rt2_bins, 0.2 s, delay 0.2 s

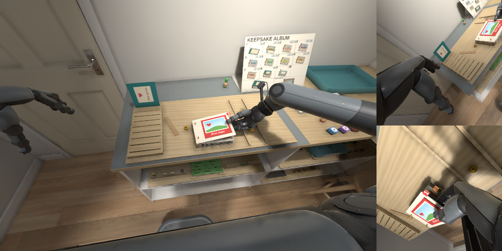R 489 -245 89, 1 97 -25, 3 -25 -97, 11, tips 16 34 123, 25 61 125, 6 61 124, -13 42 58. L 372 294 307, 0 1 -100, -94 34 0, 96, tips 17 13 122, 29 -106 123, 6 -107 125, -18 -107 121. Base. Head -8 52. Camera 125 -10 571, 61 -9 -79, -14 -99 0

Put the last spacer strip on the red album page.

0 128 127 127 122 129 128 218 128 128 128 128 128 128 128 128 128 128 128 129 128 128 128 128 128 128 0 128 128 128 128 128 128 128 128 128 128 128 128 128 128 128 128 128
